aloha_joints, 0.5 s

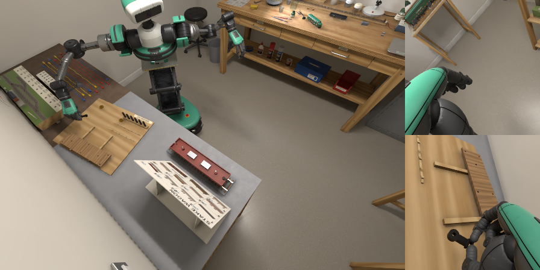R joints 92 93 -85 91 101 -51 -19, 499 -518 918, 1 -1 -100, 97 22 1, 0, tips 17 35 106, 19 55 108, 7 45 64, -10 41 58, -21 41 52. L joints 136 138 -85 131 78 -95 12, 240 539 1029, 0 0 -100, -90 -43 1, 96, tips 15 12 123, 21 -106 124, 4 -106 125, -13 -107 122, -28 -104 102. Torso joints 213. Base. Camera 1378 164 1826, -55 5 -84, 17 98 -5
[2.373, 2.405, -1.478, 2.281, 1.367, -1.653, 0.218, 1.00, 0.015, 0.012, 0.123, 0.021, -0.106, 0.124, 0.004, -0.106, 0.125, -0.013, -0.107, 0.122, -0.028, -0.104, 0.102, 1.601, 1.619, -1.488, 1.592, 1.755, -0.890, -0.324, 0.00, 0.017, 0.035, 0.106, 0.019, 0.055, 0.108, 0.007, 0.045, 0.064, -0.010, 0.041, 0.058, -0.021, 0.041, 0.052, 0.213, 0.000, 0.000, 0.000]

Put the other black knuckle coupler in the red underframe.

[2.373, 2.405, -1.478, 2.280, 1.367, -1.653, 0.218, 1.00, 0.015, 0.012, 0.123, 0.021, -0.106, 0.124, 0.004, -0.106, 0.125, -0.013, -0.107, 0.122, -0.028, -0.104, 0.102, 1.551, 1.526, -1.408, 2.075, 1.105, -1.072, 0.791, 0.00, 0.018, 0.038, 0.105, 0.019, 0.051, 0.106, 0.007, 0.045, 0.064, -0.010, 0.042, 0.058, -0.021, 0.041, 0.052, 0.213, 0.000, 0.000, 0.000]
